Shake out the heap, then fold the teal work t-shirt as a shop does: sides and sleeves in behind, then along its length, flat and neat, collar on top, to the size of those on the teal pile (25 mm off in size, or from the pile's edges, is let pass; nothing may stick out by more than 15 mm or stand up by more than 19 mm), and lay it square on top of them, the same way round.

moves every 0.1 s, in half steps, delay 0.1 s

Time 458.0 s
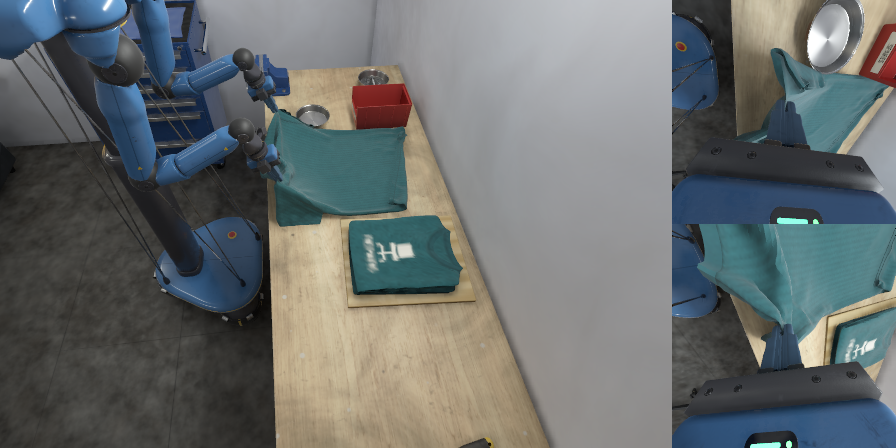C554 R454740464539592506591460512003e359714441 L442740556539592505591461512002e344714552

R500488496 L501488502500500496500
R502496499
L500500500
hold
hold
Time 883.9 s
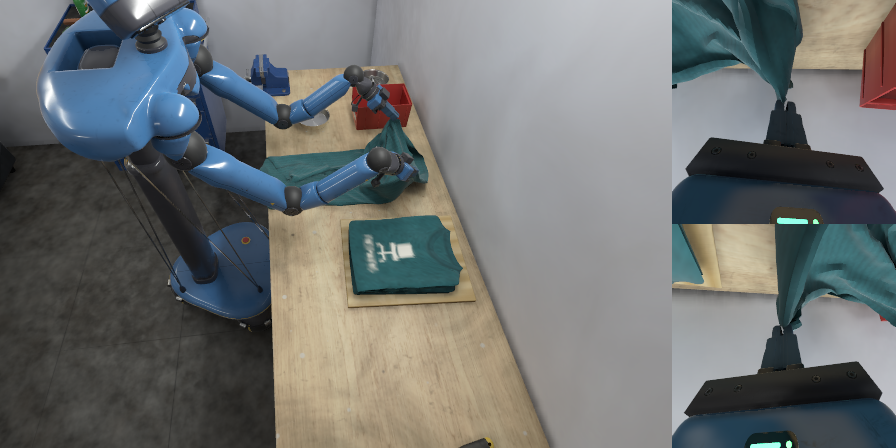C554 R570739473564564543445500583002e466745443 L561739547575564483521500598003e450745550

R493472468504506494500 L482474545499500494500
R492476466505508496500 L483476546499500494500
R492478466503508496500 L483478546
R492480466503508496500 L482480549498500496500
R493482463503508496500 L482480549499500494500
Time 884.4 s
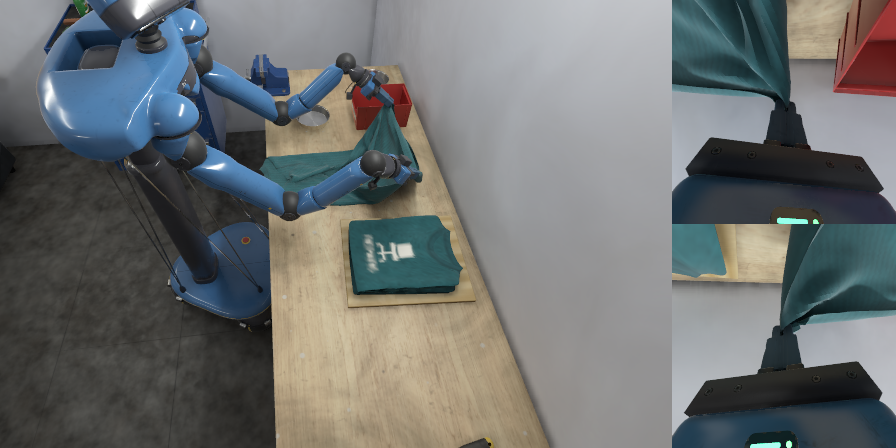C554 R568733464570559540450500587002e464747439 L556733560579559483522500598003e447746556

R494486470500506496500 L484486541
R497490479499504498500 L490490529499500498500
R498494487499504498500 L495494518
R501498493
hold
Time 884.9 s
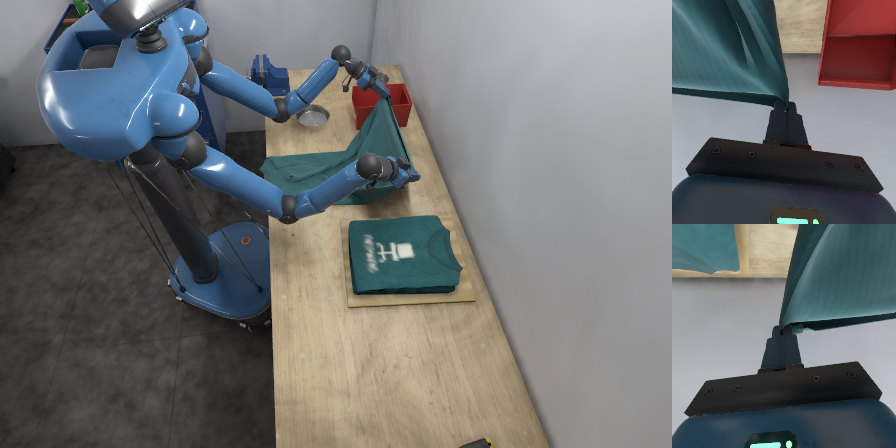C554 R567730459573557538454500589002e463748437 L553730567580557481522501598004e446747562

R500500496
hold
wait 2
L499500503
hold
hold
